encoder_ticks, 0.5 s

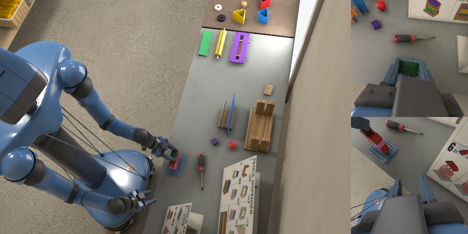R joints -3 -2 122 32 -89 -43, 486 -81 118, 41 54 -73, 80 -60 1, 42. L joints -13 -3 128 -12 -85 15, 513 161 136, 65 6 -76, 9 -100 -1, 47. Torso joints 616. Base. Camera 937 -318 1779, -27 37 -89, 92 36 -13
2019,2020,3435,2408,1036,1563,42,1897,2008,3502,1910,1077,2219,47,616,0,0,2048

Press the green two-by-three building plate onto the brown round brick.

2019,2021,3437,2408,1033,1565,42,1895,2007,3505,1908,1077,2220,58,615,0,0,2048
